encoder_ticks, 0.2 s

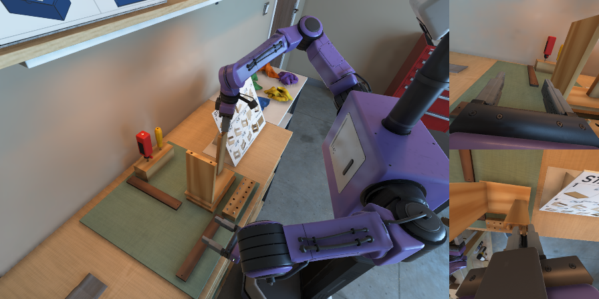R joints 130 38 48 104 -38 -83 75, 493 -176 299, 1 0 -100, -2 -100 0, 16. L joints 92 19 13 115 -82 125 111, 465 166 129, 95 -32 0, -32 -95 0, 72. Torso joints 845. Base. Camera 424 537 874, 6 -71 -70, -98 -17 9
3533,2478,2599,3236,1616,1099,2905,16,3090,2268,2191,3356,1118,3476,3316,72,845,0,0,2048

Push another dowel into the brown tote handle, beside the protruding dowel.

3544,2480,2600,3239,1625,1092,2907,20,3091,2269,2191,3359,1115,3478,3312,72,845,0,0,2048
